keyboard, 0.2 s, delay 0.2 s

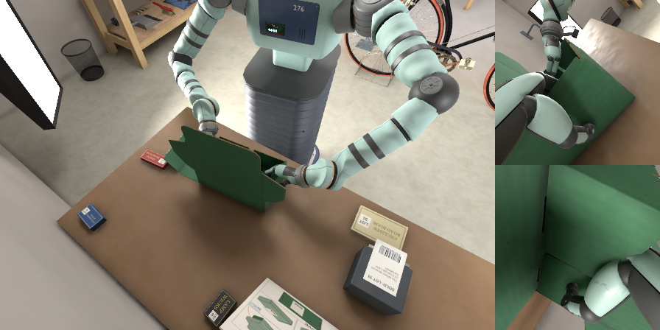R -168 717 477, -47 44 -77, 86 3 -51, 0, tips 15 28 91, 17 39 90, 5 39 51. L 62 730 422, -27 96 5, 84 26 -47, 29, tips 13 -25 103, 18 -66 105, 3 -66 105. Base. Camera 761, -4 83 56, 100 5 0

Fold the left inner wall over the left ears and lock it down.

L> x18 thumb 0 -2 -1 index 0 1 -1 middle 0 1 0
